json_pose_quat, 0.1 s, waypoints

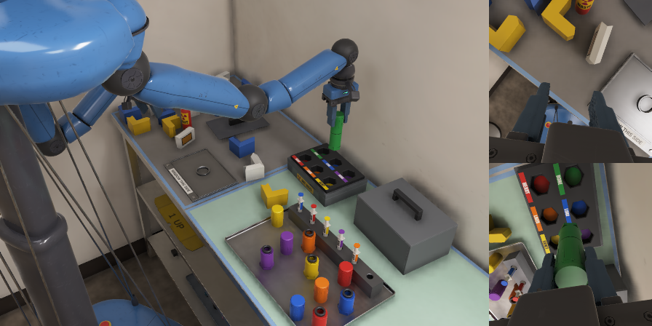R 628 -520 247, 0 0 -100, 82 -57 0, 35. L 485 94 181, 34 0 -94, 0 -100 0, 50. Base. Camera -625 -928 1104, 68 40 -62, 49 -87 -3
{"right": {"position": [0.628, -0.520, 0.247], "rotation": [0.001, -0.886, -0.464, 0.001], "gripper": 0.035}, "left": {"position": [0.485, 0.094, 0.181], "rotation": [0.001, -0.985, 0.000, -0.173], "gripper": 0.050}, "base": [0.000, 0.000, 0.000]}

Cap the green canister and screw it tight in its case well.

{"right": {"position": [0.627, -0.519, 0.249], "rotation": [0.000, -0.887, -0.461, 0.001], "gripper": 0.026}, "left": {"position": [0.484, 0.095, 0.182], "rotation": [0.000, -0.985, 0.000, -0.171]}, "base": [0.010, 0.007, 0.007]}
